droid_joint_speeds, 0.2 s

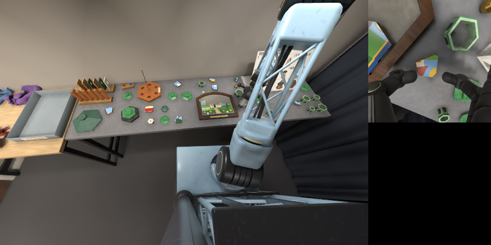R joints 14 33 -17 124 21 17 -2, 556 -278 39, 11 -11 -99, 70 -70 16, 50, tips 0 -37 159, 30 125 157, 0 36 161, -30 125 157. Torso joints 473. Base. Head -2 63. Camera 3 201 804, 45 -1 -89, -3 -100 0

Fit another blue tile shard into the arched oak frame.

[0.03, 0.06, 0.05, 0.00, 0.02, -0.06, -0.01, 0.67, 0.000, 0.000, 0.000, 0.000, 0.000, 0.000, 0.000, 0.000, 0.000, 0.000, 0.000, 0.000, 0.000, 0.000, 0.000, 0.00, 0.00, 0.00]
